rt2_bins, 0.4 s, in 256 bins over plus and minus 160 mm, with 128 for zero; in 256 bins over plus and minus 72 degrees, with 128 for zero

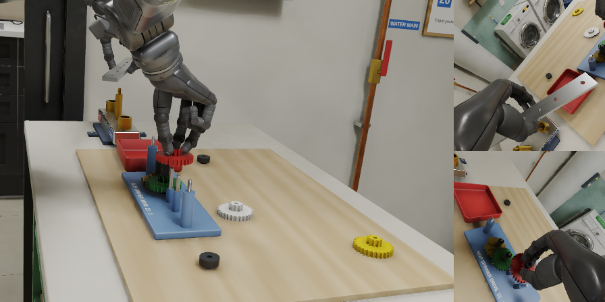R 443 -25 115, 0 0 -100, 87 49 0, 10, tips 15 32 124, 24 56 126, 6 58 125, -10 40 59, -21 41 54. L 424 322 182, 0 0 -100, -94 35 0, 23, tips 15 -28 124, 24 -65 126, 6 -66 125, -10 -43 56, -22 -42 51. Base. Camera 194 -827 355, 37 89 -28, 93 -36 10

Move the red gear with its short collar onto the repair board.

0 180 150 133 128 128 128 255 128 128 128 128 128 128 128 128 128 128 129 127 128 129 127 128 128 128 128 128 128 235 128 128 128 128 128 128 128 128 128 128 128 128 128 128 128 128 128 128
